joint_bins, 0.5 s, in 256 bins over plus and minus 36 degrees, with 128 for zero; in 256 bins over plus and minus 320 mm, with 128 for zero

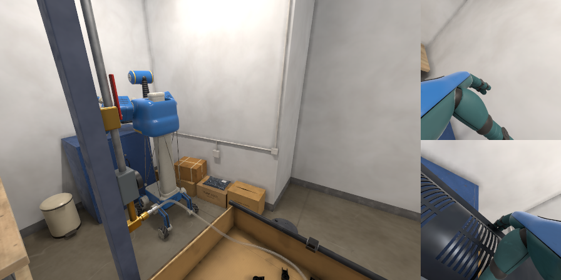R joints 60 40 -44 105 42 -115 85, 579 -133 124, -13 1 -99, 84 -53 -11, 96, tips 15 -23 117, 21 112 121, 4 113 121. L joints 36 32 -5 131 -13 -84 119, 618 257 395, 95 -30 -3, -30 -95 -8, 96, tips 15 12 123, 21 -106 124, 4 -106 125. Torso joints 636. Base. Camera -1473 873 552, 62 -71 -33, -76 -65 -3

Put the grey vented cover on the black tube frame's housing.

143 208 106 178 200 130 209 255 128 128 128 128 128 128 128 128 128 128 128 128 128 128 128 128 255 128 128 128 128 128 128 128 128 128 128 128 128 128
